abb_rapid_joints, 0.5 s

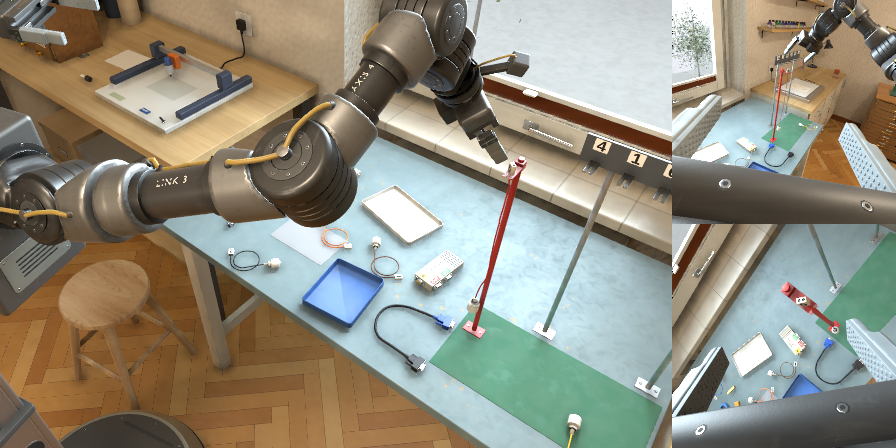R joints 159 73 -131 68 -84 -6 133, 482 -760 607, 55 -30 -78, -75 -60 -29, 110. L joints 94 30 -51 142 -46 -22 -57, 370 -41 699, 25 -97 -7, -97 -24 -9, 110. Torso joints 887. Camera -309 -861 1105, 66 31 -68, 42 -91 0
T_ROB_R: MoveAbsJ [159.2,73.1,-130.9,68.0,-83.9,-5.5,133.2], vmax, fine, tool0;
T_ROB_R: g_MoveTo 110.0;
T_ROB_L: MoveAbsJ [93.8,30.1,-50.7,141.9,-46.3,-21.6,-56.8], vmax, fine, tool0;
T_ROB_L: g_MoveTo 110.0;
Set_torso [887.5];

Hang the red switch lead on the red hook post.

T_ROB_R: MoveAbsJ [161.6,72.0,-134.0,68.0,-83.7,-3.7,133.5], vmax, fine, tool0;
T_ROB_L: MoveAbsJ [94.1,30.2,-50.6,141.9,-46.4,-21.5,-56.6], vmax, fine, tool0;
Set_torso [886.0];
